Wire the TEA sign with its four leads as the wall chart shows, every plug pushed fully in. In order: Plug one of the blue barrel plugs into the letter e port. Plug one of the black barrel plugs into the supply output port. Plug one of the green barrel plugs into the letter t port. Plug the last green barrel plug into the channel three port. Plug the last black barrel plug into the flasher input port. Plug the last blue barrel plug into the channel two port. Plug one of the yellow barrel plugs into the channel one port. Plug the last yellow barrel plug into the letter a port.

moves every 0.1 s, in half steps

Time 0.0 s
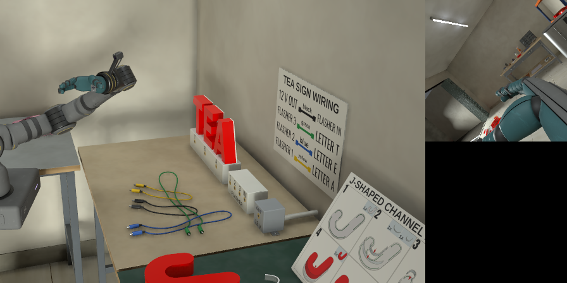C521 R420594590516491402401502484081t513490603i518589604m503590605e380645667

R500500498
Rm500499500
Ri498500500m500484499
Ri496500500m500463488
Ri496500500m501452468
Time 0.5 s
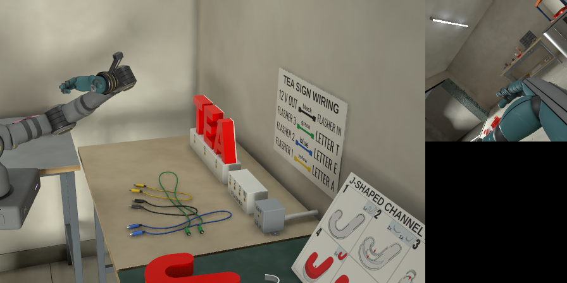C521 R420594590516491402401502484074t513490603i515589604m503564600e380645667

Ri497500500m502463463
Rm502482471
Rm501495487
Rm500498494
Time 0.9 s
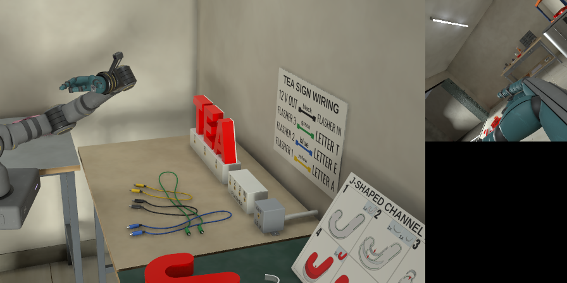C521 R420594590516491402401502484061t513490603i513589604m505536566e380645667

Rm500500496
R502494498
R502480498e500480500
R500460498e500460500
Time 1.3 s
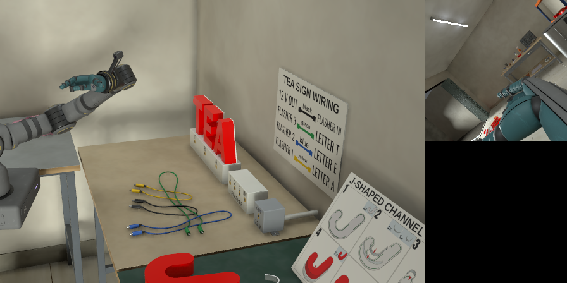C521 R420594590516491402401502484061t513489603i513589604m505537563e380644666

R500442498e500444500
R500434498e500436500
R500436498e500436500
R502450498e498446502
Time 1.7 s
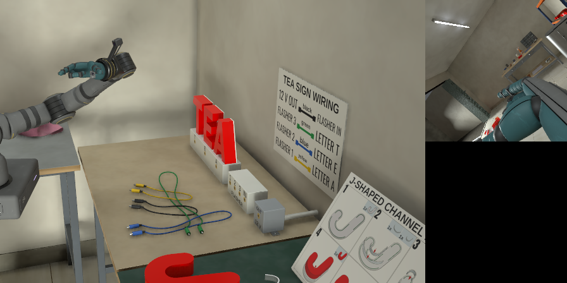C521 R420584590516491402401502484061t513489603i513589604m505537563e380635666

R500470498e498468502
hold
hold
hold
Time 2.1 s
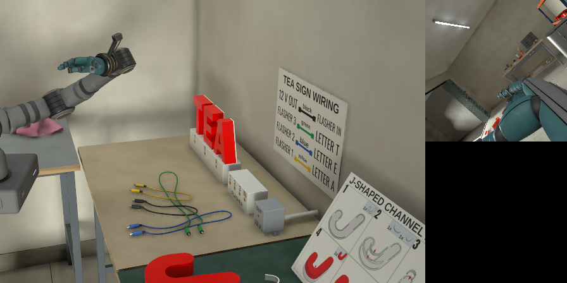C521 R420581590516491402401502484061t513489603i513589604m505537563e379632667

B501500501
R502498498 B507498504
B518495510
B532491517
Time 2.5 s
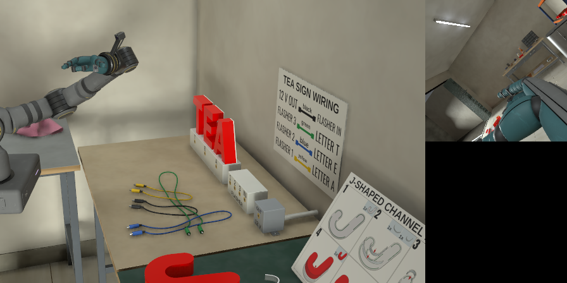C521 R424581591518491402402502482061t513489603i513589604m505537563e382631667

B544487524
B554485530
B561483534
B566483537
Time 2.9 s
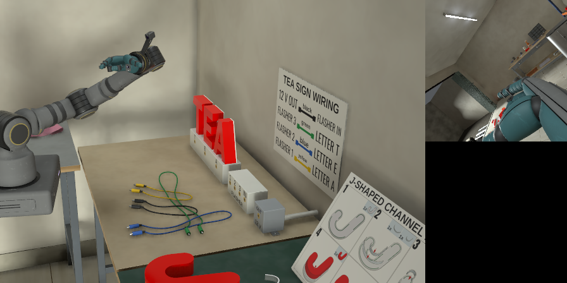C521 R449581596526491404403502474061t513489603i513589604m505537563e399631668

B567482538
B566483537
B562484534
B555485530
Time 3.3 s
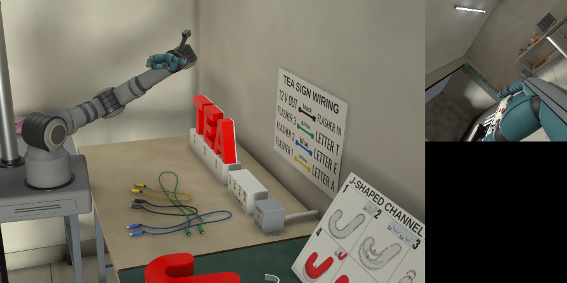C521 R474581604534491406406502466061t513489603i513589604m505537563e420631672

B545487525
B533491519
B520495511
hold
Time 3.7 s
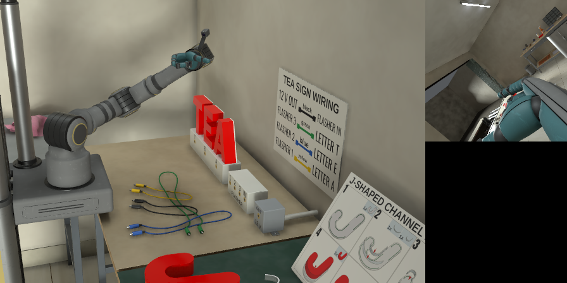C521 R490581611539491408408502461061t513489603i513589604m505537563e431631675

hold
hold
hold
hold
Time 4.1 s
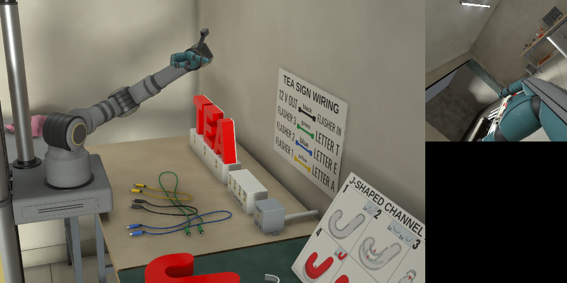C521 R489581611539491408408502460061t513489603i513589604m505537563e432631675

R496514497509494505500t500504501i500496501
R487530494517486510500t500508501i499491500
R478554489530474516500t500511496i500488495
R470572486539464523500t500513490i500486488
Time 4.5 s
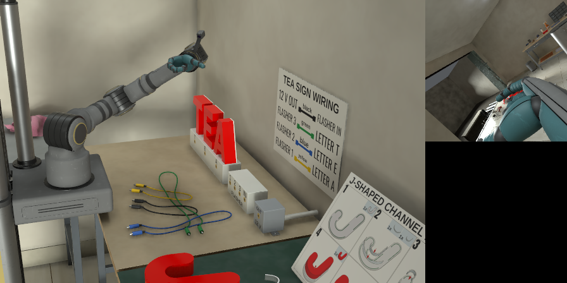C521 R487586610546502411411501454045t513499603i513577602m505537563e427631678

R465588482546458530500t500512487i500489487
R461600481551454536500t500510489i500491491
R461606479552452541500t501511494i501490497
R461608479550450546500t501511497i501490499
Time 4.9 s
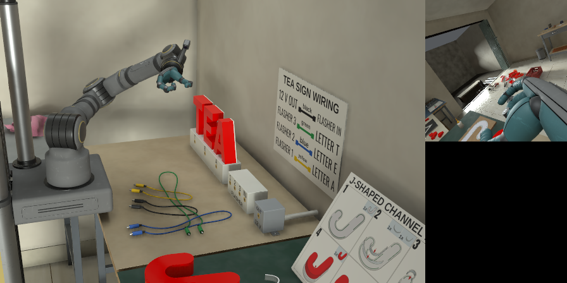C521 R482602608563532429425501434025t513513591i513564592m505537563e410627683

R463608477547450548500t501511499i501489500
R465610476543450553500t501509500i501495500
R467612476540450555500t500504500i500499500
R467612478538450557500t500500499i501495498m500500499
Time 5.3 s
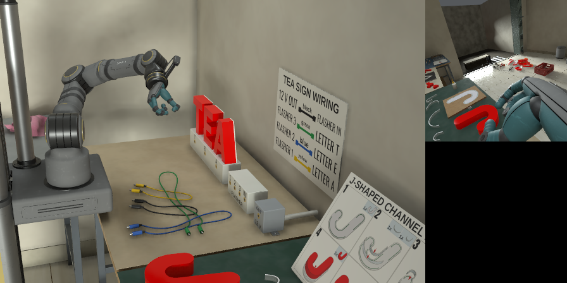C521 R477619606565563457445500417012t514522591i514557592m505537563e394616682

R467612478534450560500t499496500i500498500m500500499
R469612478531450563500t500501500m499500500
R469612478525450563500t500502500i500499500m500500501e474410441
R471612480521450564500t501510497i502491496m500500499e492412439
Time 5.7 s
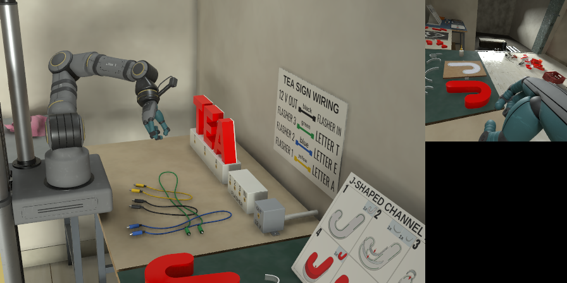C521 R471637603548586484468500405010t514523590i515554591m505536562e386603675

R471612480515450567500t500501500i500501500m501500500e508416438
R471614482511450567500t500500501i499502501
R474614483507450568500m500500501
R472614484503450568500
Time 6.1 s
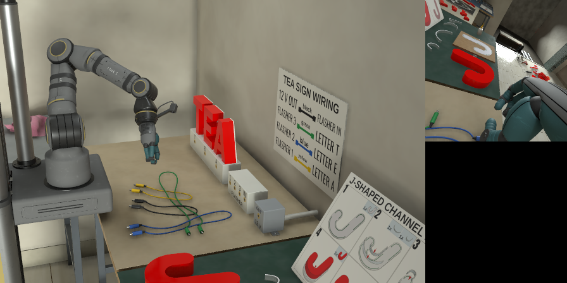C521 R466655601518598498494499400009t514524591i515554591m506536562e388591666

R474614485499450567500
R472616486495450567500
R474618487491450566500
R474620489488450564500
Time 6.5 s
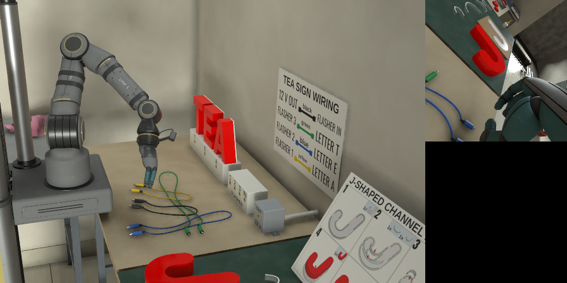C521 R461670599487599497517499401009t514524591i515555591m505537562e400586661

R477620493485456556500
R479618495486462546500
R485600496490474532500
R490578497
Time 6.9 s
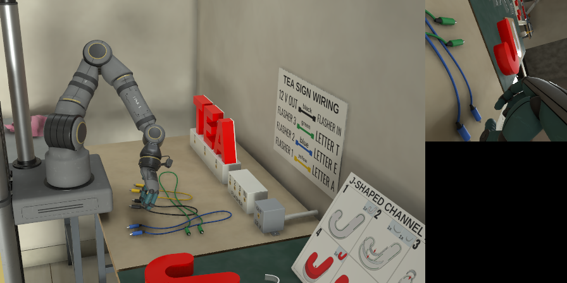C521 R457687598463592484538499407009t514524591i515555591m505537562e415592664

R494548499499494508500
R498526498
hold
hold
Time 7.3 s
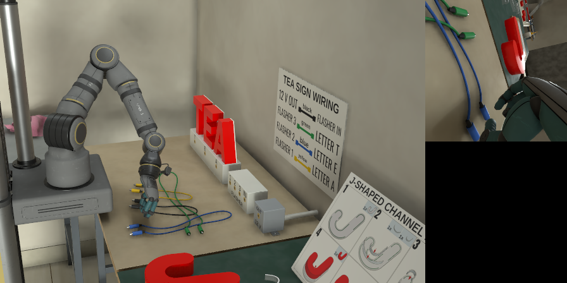C521 R456694598460590482540500408009t514524591i515555591m505537562e419595666

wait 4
R502498500
hold
hold
hold
R498508500501502496500
R492518501503502494500
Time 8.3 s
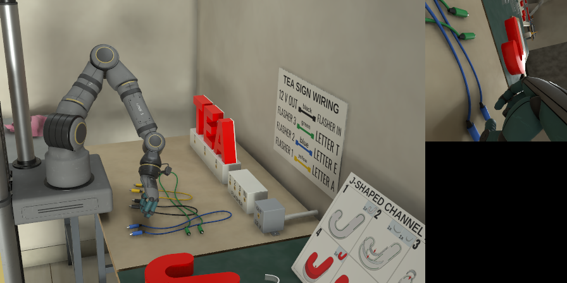C521 R456694598461590483540500408009t514524591i515555591m505537562e419595665

R486532502505504489500
R482542504506504487500
R482548504506506487500
R486548504505504489500
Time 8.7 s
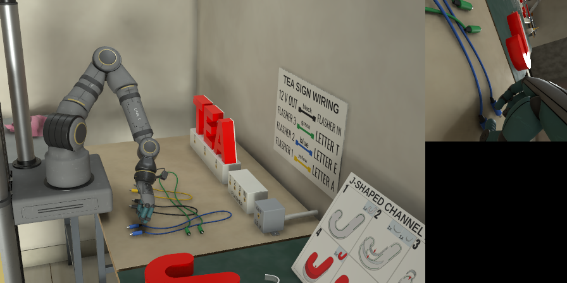C521 R454699599466593486538500408009t514524591i515555591m505537562e420597667

R492540501
R498530500
R500518500
hold
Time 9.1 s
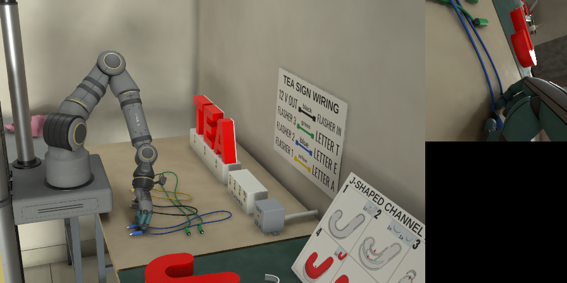C521 R453705599468594487537500407009t514524591i515555591m505537562e423600668

hold
Rt500503500i500497500
Rt501505500i501495500
hold
Ri501496501
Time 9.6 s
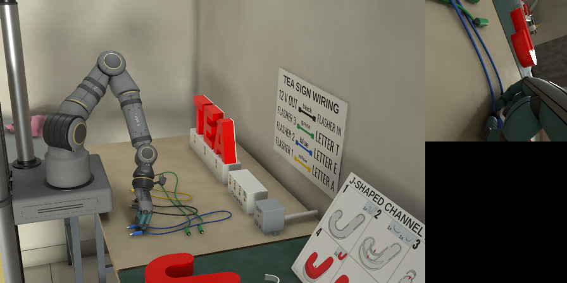C521 R453705599468594487537500407004t514528590i515551591m505537562e423600668

Ri500496501
Ri500496501
Rt500502500i500495500
Rt500503500i501495500
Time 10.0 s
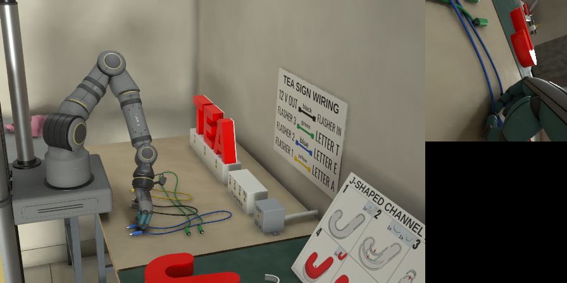C521 R453705599468594487537500407000t515529591i515547591m505536562e423600668

Rt500499500
Rt500500499i500499500
Rt500503499i500498499m500500499
Rt501506498i501496498m500500497
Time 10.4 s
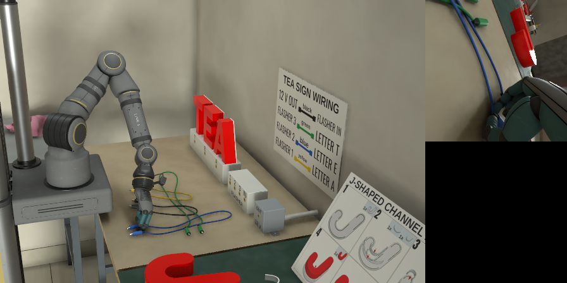C521 R453705599468594487537500407000t514529590i516545591m505537562e423600668

Rt501506498i501496498
Rm500500497
Rm500500497
R502502500
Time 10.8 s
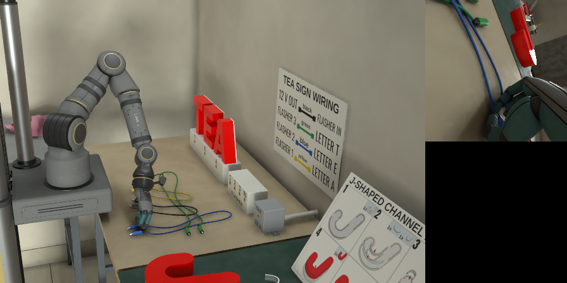C521 R453705599468594487537500407000t514530590i516545591m505537558e423600668

Rm500500497
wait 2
R502478500m500500498
R503452506500498500500
R506426529500488500500t501504498m500500498
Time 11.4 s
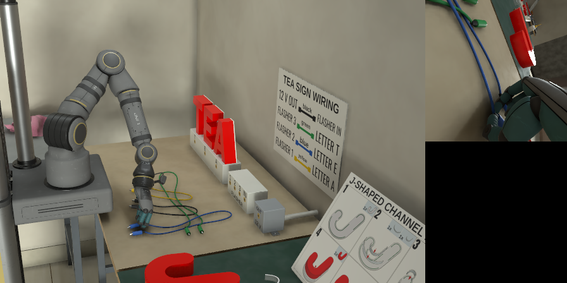C521 R453704599468594487537500407000t514530590i516545591m505537555e422599667

R510414563500476500500t501502499i500498499m500501499
R516430605500460502500t501503499i500497499m500501500
R523454638500448502500m500500501
R525476660500438502500t500504498i500496498m500500501
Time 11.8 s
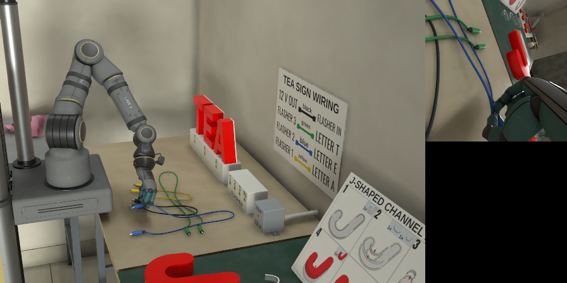C521 R455692611471594482552500414000t514530591i516545591m505537554e404591666

R527488672500432500500t501505498e410492492
R527492672500426500500m500501499e424494490
R524494666500422500500e438496490
R523494654502418500500e448498489
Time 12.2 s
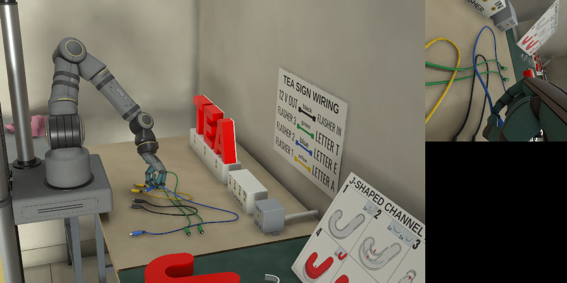C521 R459690633478594474576499435000t514530590i516545591m505538554e391590665

R519496643502416502500i501495498m500500499
R517496629502414502500i501496498
R516496619502414500500
R517496609502412500500i501495498
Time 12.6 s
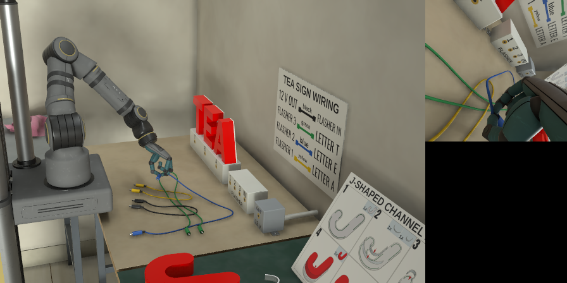C521 R463689657492594466598500479000t514530591i516545592m505538553e385590664

R515496601502412500500
R514496593500414500500
R512496589500414500500
R511496585500414500500
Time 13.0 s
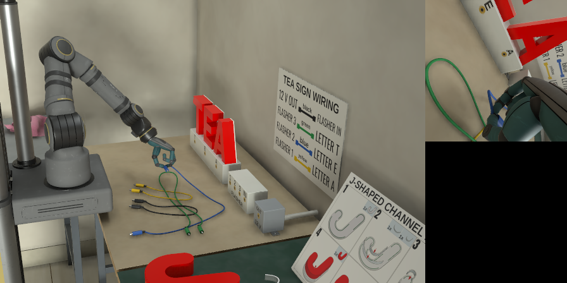C521 R466689670506594466598500518000t515530591i516545592m505538553e384589662

R511496581502414500500t501506497
R512496575502414500500
R512498573502414500500
R512498571502414500500
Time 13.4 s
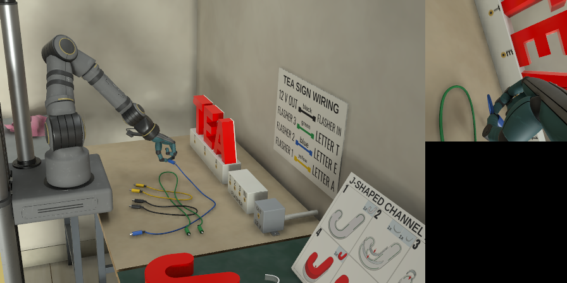C521 R468688684522594473577500564000t514530591i516545592m505538553e387587662

R511496569502414502500
R513496569502412502500e564492497
R513496569502412502500e567498501
R513496569500412500500e562510512
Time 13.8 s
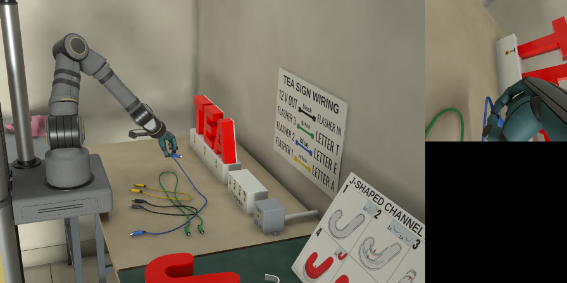C521 R470688696531594486541500591000t514530590i516545592m505538553e396586661

R513498569500414500500e561518518
R517500568500414500500e560530528
R519506568500416502500e562544538
R527518565500422502500
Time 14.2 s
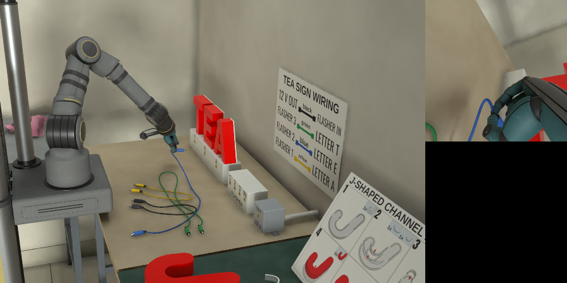C521 R472688706535594499503500600000t514530590i516545592m505538553e405590665

R532532560500432502500
R534542546502452502500
R532542530502470502500
R522530515
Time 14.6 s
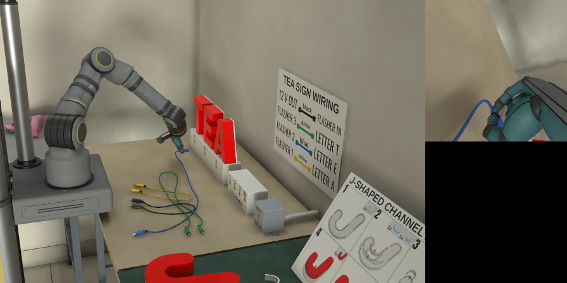C521 R477692715532594510469500595000t514530590i516545592m505538553e414599671

R513516506
R506506501t501505498
Rt500503499i500497498m500500501
R502500498m500499502
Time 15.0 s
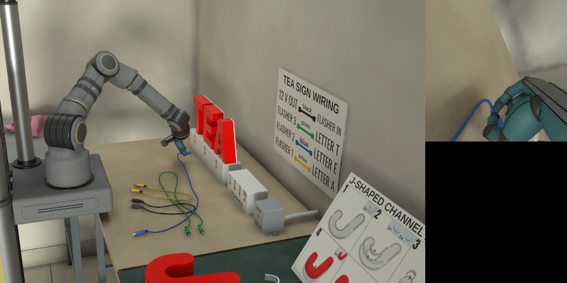C521 R479695716532594512465500594000t514530590i516545592m505538553e416602672

Rm500499503
Rt501503499
hold
R510498497500502498500
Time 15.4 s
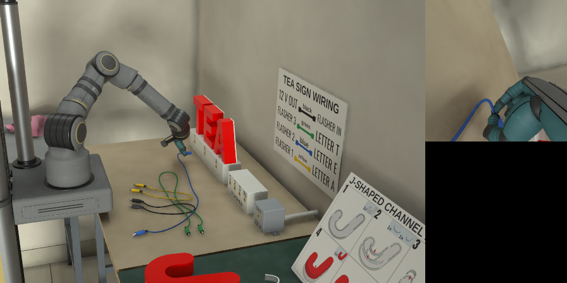C521 R479695716532594512465499594000t514530590i516545592m505537556e416602672

R525500493501506496500
R541500490501510494500
R553502489503512492500
R554502493
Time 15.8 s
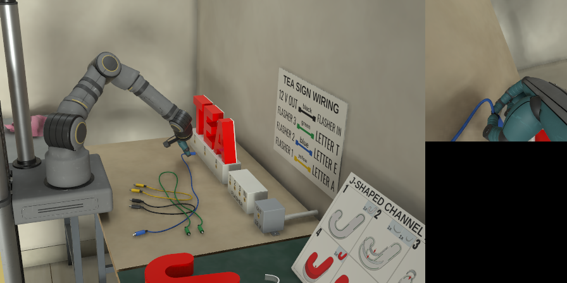C521 R483695715535593511469500595000t514530590i516545592m505537556e418603672

R546500498501506494500
R536500501501504496500
R527500504
R521500503
